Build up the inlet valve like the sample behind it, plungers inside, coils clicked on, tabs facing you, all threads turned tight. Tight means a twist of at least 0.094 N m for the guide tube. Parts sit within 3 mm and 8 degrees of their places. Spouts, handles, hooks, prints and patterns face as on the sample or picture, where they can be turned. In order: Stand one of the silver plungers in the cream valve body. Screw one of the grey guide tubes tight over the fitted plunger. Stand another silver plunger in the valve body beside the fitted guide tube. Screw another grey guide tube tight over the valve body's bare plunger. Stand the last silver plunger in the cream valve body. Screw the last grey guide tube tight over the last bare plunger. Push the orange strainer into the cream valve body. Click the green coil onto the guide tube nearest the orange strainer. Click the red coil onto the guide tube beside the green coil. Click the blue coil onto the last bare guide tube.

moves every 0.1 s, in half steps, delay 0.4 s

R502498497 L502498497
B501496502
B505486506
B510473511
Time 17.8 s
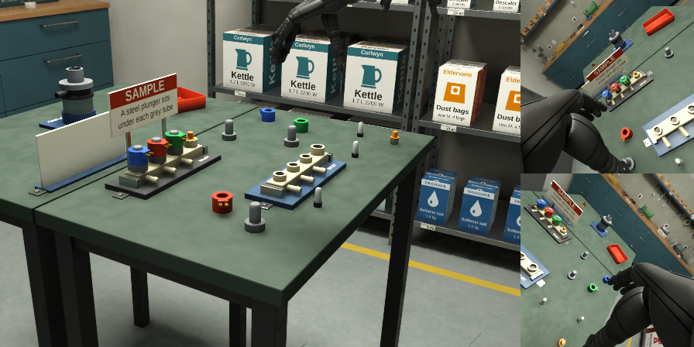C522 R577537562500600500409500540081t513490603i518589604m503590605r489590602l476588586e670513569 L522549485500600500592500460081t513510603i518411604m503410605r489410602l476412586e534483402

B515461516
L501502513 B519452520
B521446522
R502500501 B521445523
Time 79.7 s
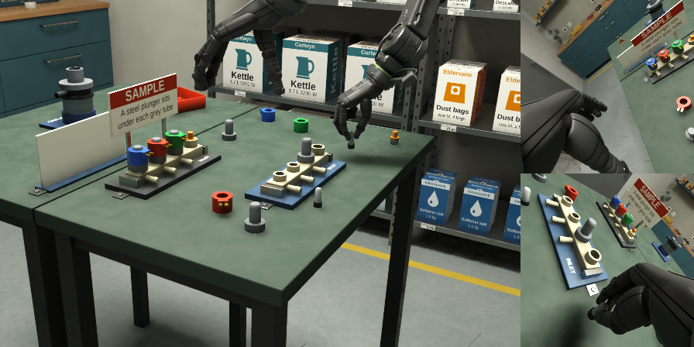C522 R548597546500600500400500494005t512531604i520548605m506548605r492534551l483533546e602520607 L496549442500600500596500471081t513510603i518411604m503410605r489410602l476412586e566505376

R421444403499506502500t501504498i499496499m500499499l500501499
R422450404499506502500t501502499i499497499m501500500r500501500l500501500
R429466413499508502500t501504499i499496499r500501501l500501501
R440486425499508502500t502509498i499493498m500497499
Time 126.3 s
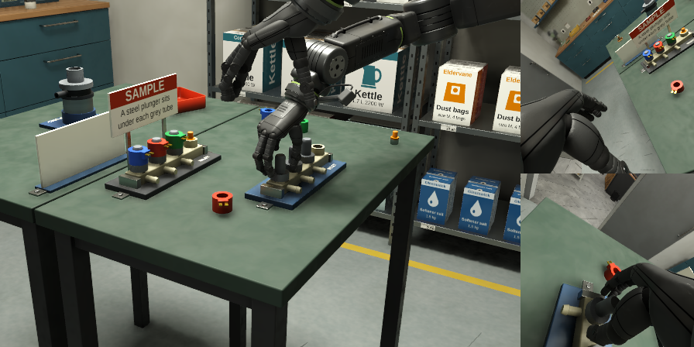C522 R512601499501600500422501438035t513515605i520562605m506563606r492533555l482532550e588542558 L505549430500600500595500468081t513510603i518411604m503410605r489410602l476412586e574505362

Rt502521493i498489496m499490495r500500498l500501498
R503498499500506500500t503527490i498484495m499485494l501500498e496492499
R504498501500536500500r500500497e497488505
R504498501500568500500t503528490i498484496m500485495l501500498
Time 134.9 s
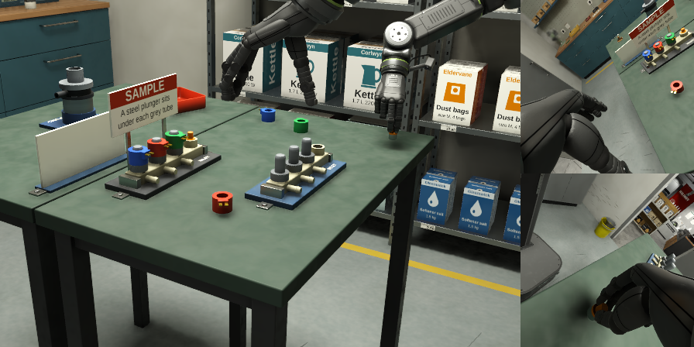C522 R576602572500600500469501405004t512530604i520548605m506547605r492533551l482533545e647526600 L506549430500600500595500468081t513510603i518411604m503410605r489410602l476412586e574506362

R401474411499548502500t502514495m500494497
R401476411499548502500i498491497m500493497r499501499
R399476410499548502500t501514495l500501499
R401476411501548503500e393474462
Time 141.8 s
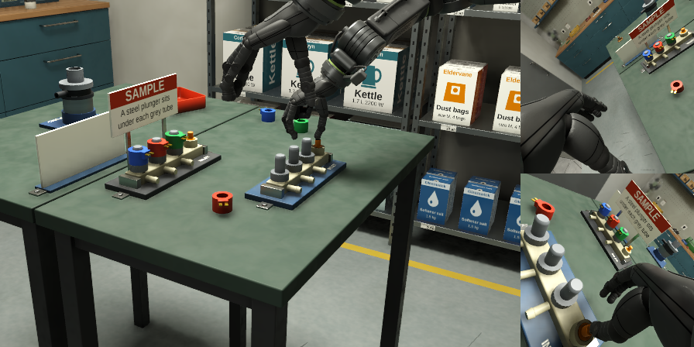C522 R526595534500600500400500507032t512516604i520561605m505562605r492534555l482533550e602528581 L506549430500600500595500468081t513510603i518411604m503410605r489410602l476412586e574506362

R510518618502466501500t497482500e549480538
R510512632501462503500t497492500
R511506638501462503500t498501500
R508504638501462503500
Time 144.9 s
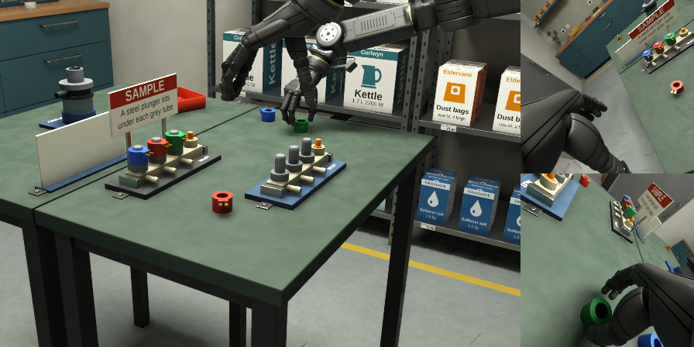C522 R528607596500600500418500443038t513514605i520564605m505565605r492534555l482533550e610539583 L506549430500600500595500468081t513510603i518411604m503410605r489410602l476412586e574506362

Rt503530490i498485496m500487495r500500498l500500498
R503498499500502500500t505541481i497479493m499482492l501500498
R503490499500510500500r500500497l501500498
R504480498500522500500t505540480i497476491m499480491l501501498
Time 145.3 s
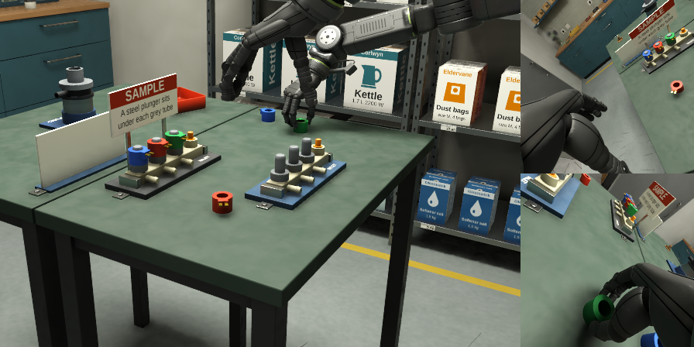C522 R528608596500600500418500443030t513517605i520560605m505559605r492534555l482533550e609540583 L506549430500600500595500468081t513510603i518411604m503410605r489410602l476412586e574506362

R502472489500534500500t505538482i498476492m500480492r500500498e535464534
R503468481500544500500t504534485i499479493m501482493r500500498l500500498
R502468465500548500500t503528489i499483495m501486495r500500498l500500498
R501470452500550500500t502522493i498487497m500490497r500500498
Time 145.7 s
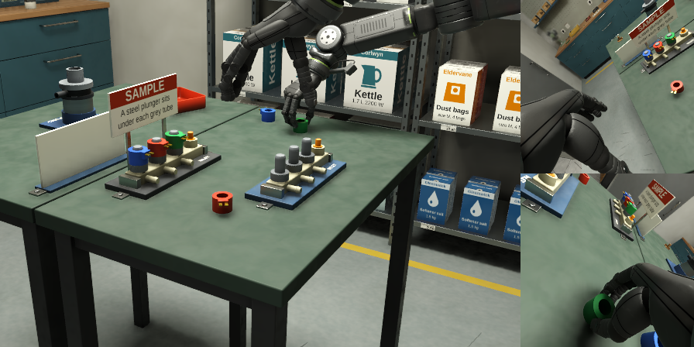C522 R527607596500600500416500446026t513520604i519560605m504558604r492534552l483533547e611539584 L505549430500600500595500468081t513510603i518411604m503410605r489410602l476412586e574506362

R500470440499550502500t501516496i497490498m499493498r500500498l500500498
R501470431499550502500t501512497i498492498m500495498r500501498l500501498
R501472423497550501500t501508499i499493499m500496499
R502474422497552501500t501506499i499495499m500497499
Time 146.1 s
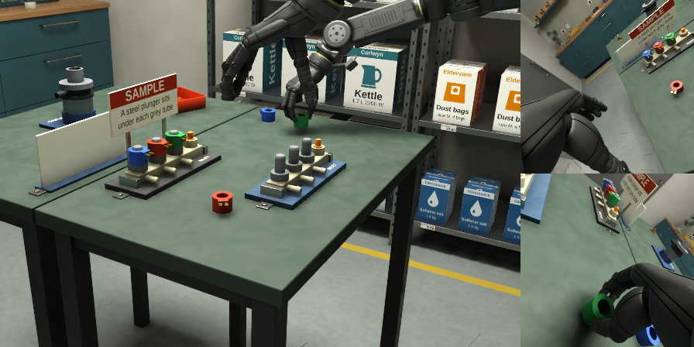C522 R527603592501600501405501468027t513519604i521559605m505558605r492534550l482533545e617531590 L506549430500600500595500468081t513510603i518411604m503410605r489410602l476412586e574505362

R499474422497552501500t501511498i499493499m500496499r499501500l500501500e473460489
R498476424499552502500t502520495i499490498m500493498
R496474425499552502500t503528491i498486496m500488496r499501500
R496474425501552503500t503529490i498485495m500488495
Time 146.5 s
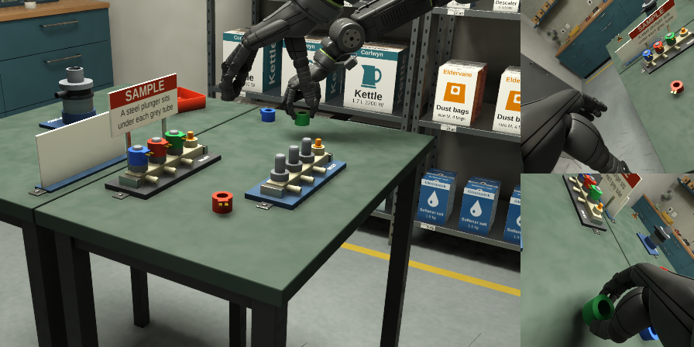C522 R527599581501600501400501495029t512517605i520559606m505558605r492534548l482534543e616520591 L506549430500600500595500468081t513510603i518411604m503410605r489410602l476412586e574505362

R496474425501552503500i498484495m500487495r500501499
R497476426501552503500t502526492i498485496m500488496
R498476424499552502500t502524492m499489496e447500464
R498476424499552502500t502521494i498487497m499490497e442496458
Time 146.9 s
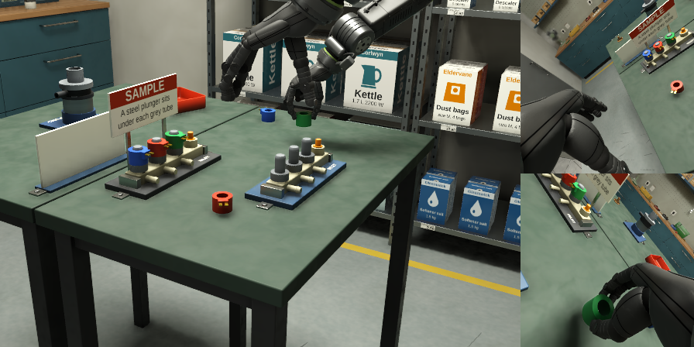C522 R527595569501600500403501522027t513519604i520559606m505558605r491535548l482535543e613518590 L506549430500600500595500468081t513510603i518411604m503410605r489410602l476412586e574506362

R498476424500552500500t502516496i498490498m499493498l500500499e436492452
R498476424500552500500t501512497i499492498m500495498e433488442
R498476424500550500500t501509498i499493498m500496499e430480436 Le498496503
R500476425500550500500t501507499i499494499m500497499l500500501e430474428
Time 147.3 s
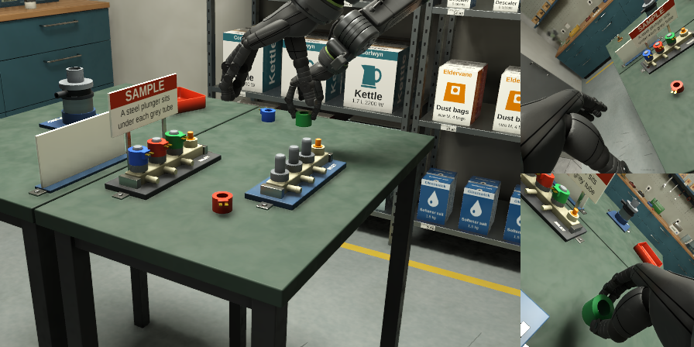C522 R526591557500600500413500549027t512518605i520559606m505558605r491536547l482535543e606518585 L506549430500600500595500468081t513510603i518411604m503410605r489410602l476412586e574505362

R500478425500550500500t501513498i499492499m500495499r500500501e431466420 Le495500504
R500478425500550500500t502521495i499489497m500492497e431460410
R500480425500552500500t503527492i498486496m500489496e433448396
R499482427500552500500t502523493i498487496m500490496r500500499e438440385
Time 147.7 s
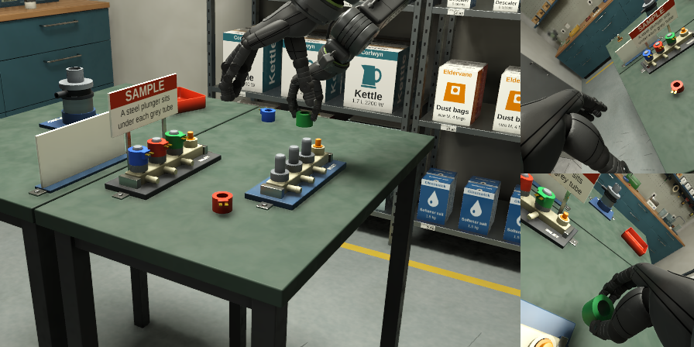C522 R526588545500600500429500571029t512517605i520559606m505558605r491536547l482535543e596515576 L505549430500600500595500468081t513510603i518411604m503410605r489410602l476412586e574505362

R500484432500552500500t502520495i498489497m500492497l500500499e445442381
R500488440501550498500t502518495e456454386
R500494450501550498500t502517496i499490497m500493498e465468392
R502502458500550500500t501515496m500494498e471484400
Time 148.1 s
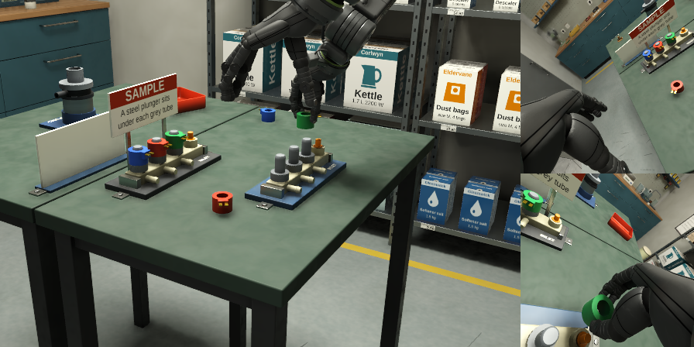C522 R525585533500600500452500588027t513518605i520558606m505557605r491536548l481535544e586508561 L505549430500600500595500468081t513510603i518411604m503410605r489410602l476412586e574506362

R500508471500546500500t501515497i499491498e476496414
R501512481499540502500e484506438
R501508491499528502500t502519495i498490497m500493497e490508462
Rt502520495e493508478
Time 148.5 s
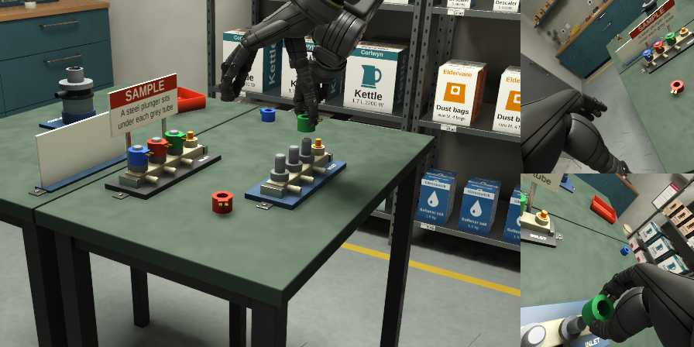C522 R525584524500600500478500597028t513518605i520558606m505558605r492536547l481535543e580501544 L506549430500600500595500468081t513510603i518411604m503410605r489410602l476412586e574506362

Rt502518496m500493498
Rt502521494i499489497
Rt503524493i498487497m500491497
Rt503525493m500490497
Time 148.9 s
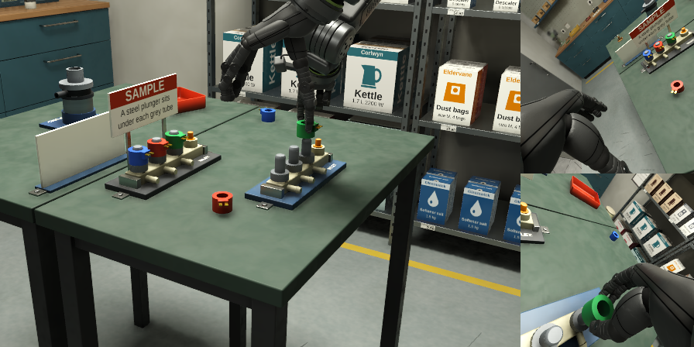C522 R525586522500600500496500600028t513518605i520558605m505557605r492536547l481535543e578501536 L505549430500600500595500468081t513510603i518411604m503410605r489410602l476412586e574506362

Rt503524493
Rt502522494m499491497
R503500502t502519495i499488497m499492497
R504500505t501516496i499490497m500493497
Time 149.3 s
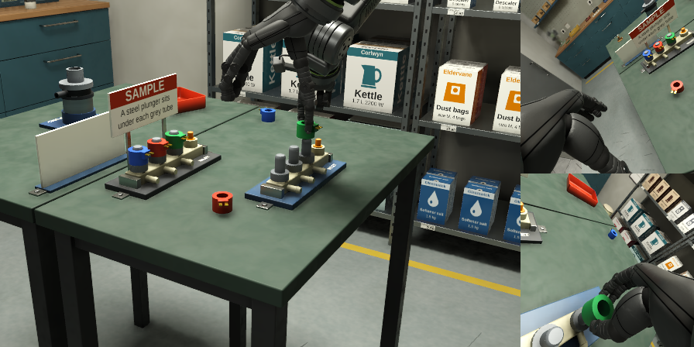C522 R525586522500600500496500600027t513518605i520559606m506558605r492536547l481535543e578501536 L506549430500600500595500468081t513510603i518411604m503410605r489410602l476412586e574506362

Rt501514497i499491498m500494498
Rt501513497m500495498
Rt501514497
Rt501515497m500494498
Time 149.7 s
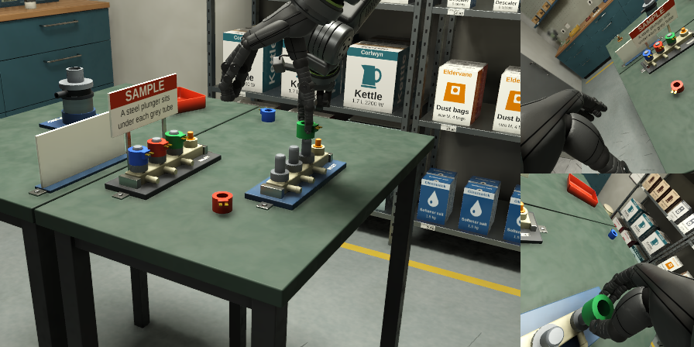C522 R525586522500600500496500600027t513518605i520559606m505558605r492536547l481535543e578501536 L505549430500600500595500468081t513510603i518411604m503410605r489410602l476412586e574506362

Rt501517496i499490497m500493498
Rt501518495i499489497
R506500502503498499500
R508500503t502519495
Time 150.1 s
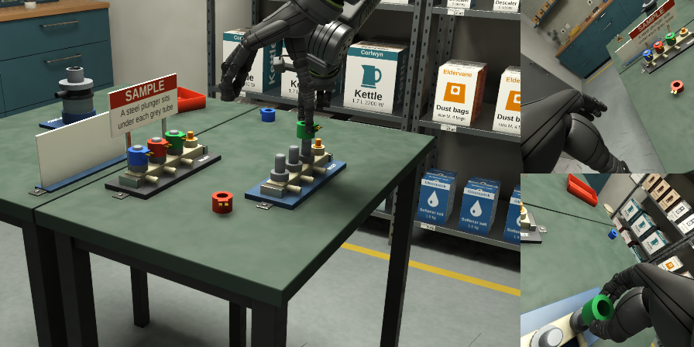C522 R525586522500600500496500600028t513518605i520559606m505558605r492536547l481535543e578501536 L505549430500600500595500468081t513510603i518411604m503410605r489410602l476412586e574506362

R509502504502496501500t502520495i498489497m500492497
R508504503t503521494i498488497m500491497
R505508503e499514509
R503512502
